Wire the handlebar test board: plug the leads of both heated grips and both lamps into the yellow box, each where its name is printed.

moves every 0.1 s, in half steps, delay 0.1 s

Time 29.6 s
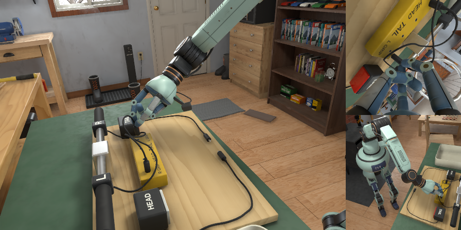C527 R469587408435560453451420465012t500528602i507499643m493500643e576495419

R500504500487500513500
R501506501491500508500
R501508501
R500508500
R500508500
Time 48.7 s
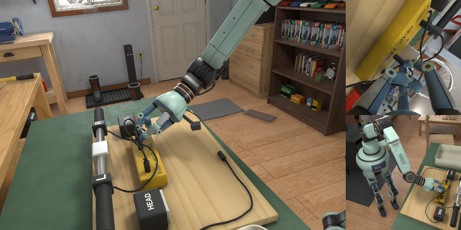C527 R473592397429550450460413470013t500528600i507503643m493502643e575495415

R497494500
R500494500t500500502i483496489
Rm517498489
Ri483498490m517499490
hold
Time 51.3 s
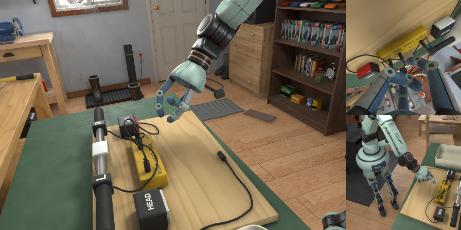C527 R493579401447577465458441431026t500528602i516508646m485508647e589473411

R540490481546478481500
R540492478547478482500
R540496475547480482500
R541498471547480482500
R541504471547480482500
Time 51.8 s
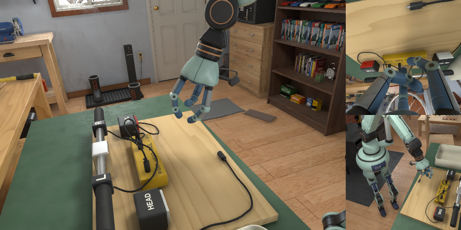C527 R505577396465593493468482407026t500528602i516508646m485508647e596466401

R540506470547480482500
R542510465548478481500
R542514465547480482500
R542520462546480484500
R543524461547478482500
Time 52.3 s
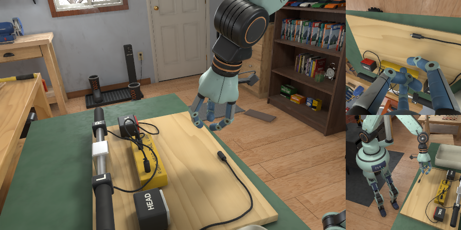C527 R516580388478593529488527404026t500528602i516508646m485508647e596465389

R540532461546480484500
R539538460546480484500
R533544465541482485500
R527548471536484488500
R520548481527488491500
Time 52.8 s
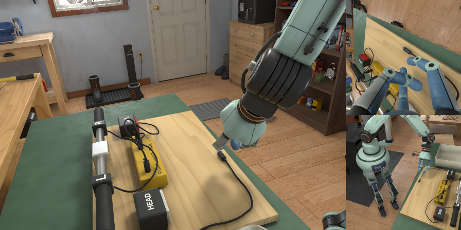C527 R527589379482578560512562423026t500528602i516508646m485508647e590474372

R513546487518492493500
R507536493510496496500
R503524497
R500510500
hold
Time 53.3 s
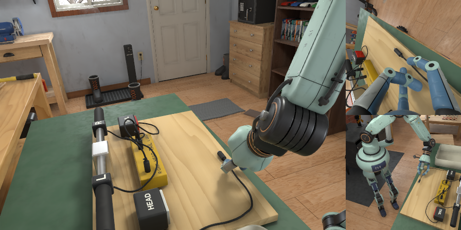C527 R529598377482571568518571432026t500528602i516508646m485508647e585484364

hold
hold
R497502506
R496502513
R495502518
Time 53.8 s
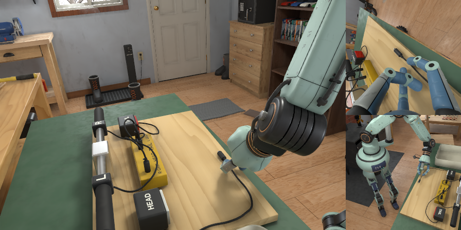C527 R529599378482571568518571432026t500528602i516508646m485508647e585484364

R494504523500498500500
R491508525
R490512527
R491514522
R496514515
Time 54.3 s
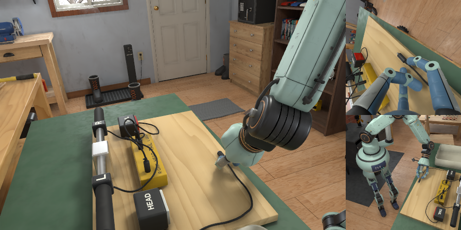C527 R527601384481571568519570432026t500528602i516508646m485508647e583485367

R497514508
R499512504
R499508501
R500506500
Ri499501500
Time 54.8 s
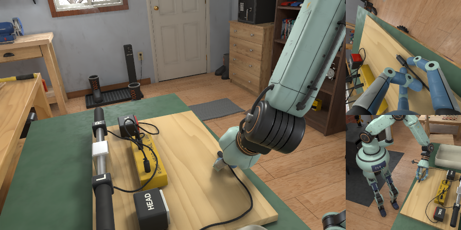C527 R526604386481571568519571432026t500528602i516508646m485508646e581487368

Ri498502501m499502501
Ri498503502m499504501
Ri498504502m499505501
Ri490498500m509498500
Ri485495493m514495494
Ri488495494m513495495
Ri491498495m509499496
